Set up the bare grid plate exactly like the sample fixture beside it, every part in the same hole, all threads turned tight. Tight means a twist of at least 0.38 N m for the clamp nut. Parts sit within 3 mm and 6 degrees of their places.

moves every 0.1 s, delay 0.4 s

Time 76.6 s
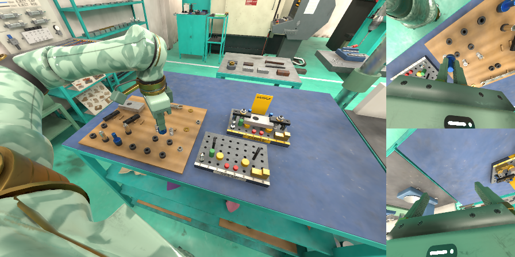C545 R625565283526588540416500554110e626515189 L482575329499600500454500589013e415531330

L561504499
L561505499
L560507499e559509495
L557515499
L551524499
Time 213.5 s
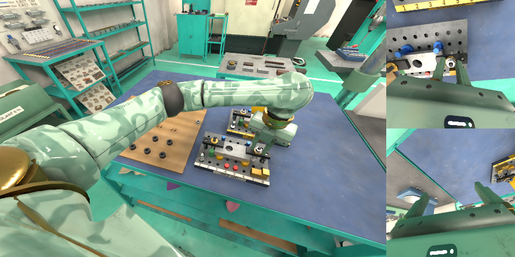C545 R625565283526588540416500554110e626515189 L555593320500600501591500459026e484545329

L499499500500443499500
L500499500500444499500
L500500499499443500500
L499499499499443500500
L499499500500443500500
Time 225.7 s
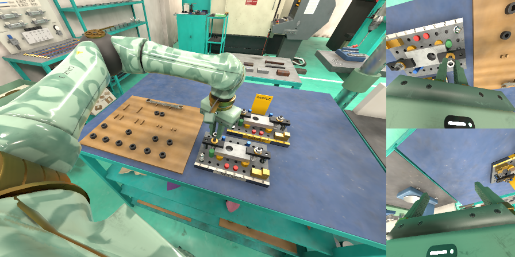C545 R625565283526588540416500554110e626515189 L520588331500600500425500566016e449524337

L500503499
L499504499
L499504499
L500504499
L500503500
L500502500
hold
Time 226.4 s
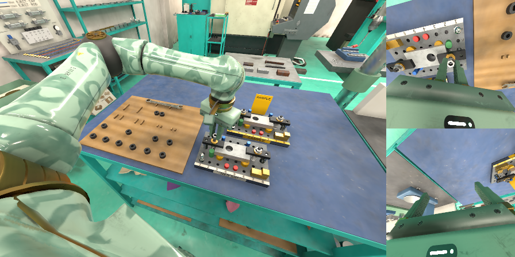C545 R625565283526588540416500554110e626515189 L520590331500600500425500566016e449525337

hold
hold
L499502500
L499505500
L500506499
L500504499500504500500
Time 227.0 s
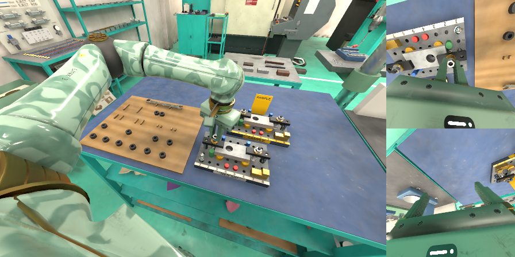C545 R625565283526588540416500554110e626515189 L520591331500600500425500566016e449525338

L500501500500524500500
L500501500500546500500
L500501500500555500500
L500501499500558500500
L500501499500558500500
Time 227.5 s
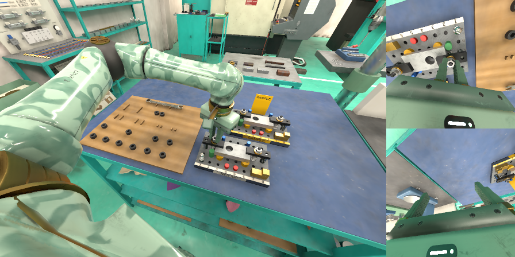C545 R625565283526588540416500554110e626515189 L520593331500600500437500577016e449528338

L500501499500558500500
L500501499500559500500
L500501499500558500500
L500501499500558500500
L500501499500558500500
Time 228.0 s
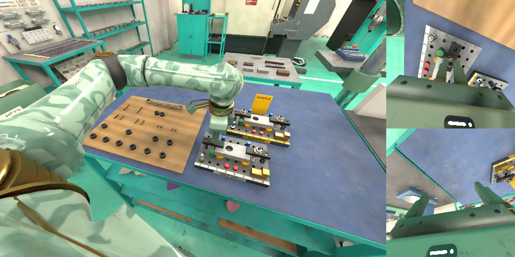C545 R625565283526588540416500554110e626515189 L520593331500600500538500592016e448536338

L499501499500559500500
L499501499500558500500
L499501499500558500500
L499501499500558500500e503519497
L499501499500558500500
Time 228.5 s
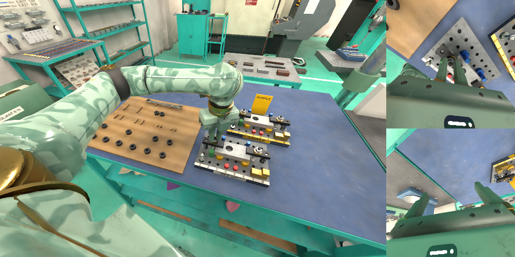C545 R625565283526588540416500554110e626515189 L520593331500600500600500507016e448544338

L499501499500558500500
L499501499500558500500
L499501499500558500500
L499501499500559500500e505521494
L499501500500554500500
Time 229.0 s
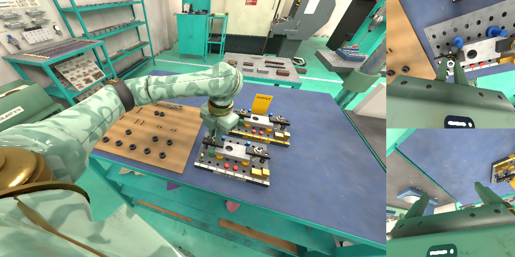C545 R625565283526588540416500554110e626515189 L520593331500600500542500409016e449553336

L499501500500534500500
L499501500500512500500
hold
hold
L499501500500500500510
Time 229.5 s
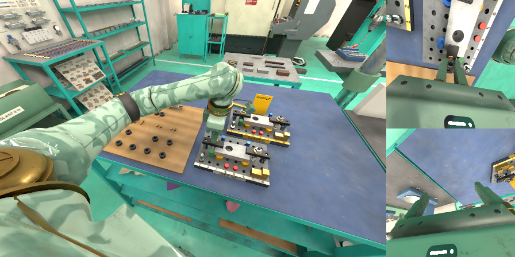C545 R625565283526588540416500554110e626515189 L520593331500600500461500408016e451561334

hold
hold
hold
L500499499500487500500
L500498499500464500500
L500497500500449500500
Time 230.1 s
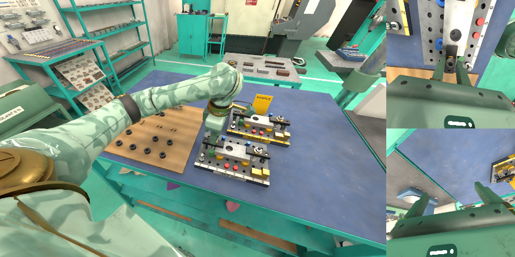C545 R625565283526588540416500554110e626515189 L520593331500600500459500409026e452561334

L500498500500444500500e496484504
L499499500500443500500
L499499499500443500500
L500499499500444500500
L500499500500444500500
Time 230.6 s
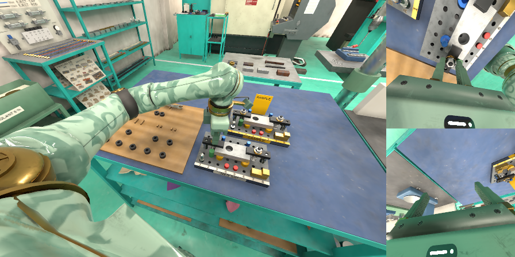C545 R625565283526588540416500554110e626515189 L520593331500600500516500401026e450555336

L500499500500443500500e498488502
L500499500500443500500
L500500500500443500500
L499499500500443500500
L499499499500444500500
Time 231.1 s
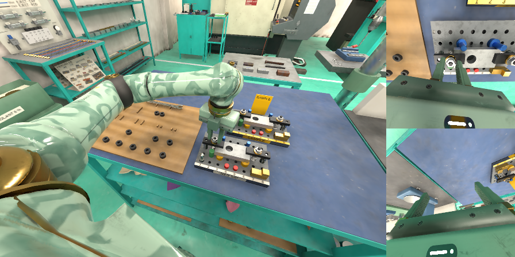C545 R625565283526588540416500554110e626516189 L520593331500600500595500469026e448546338

L500499499500444500500
L500499500500444500500
L499499500500443500500
L499500499500443500500
L500500499500444500500
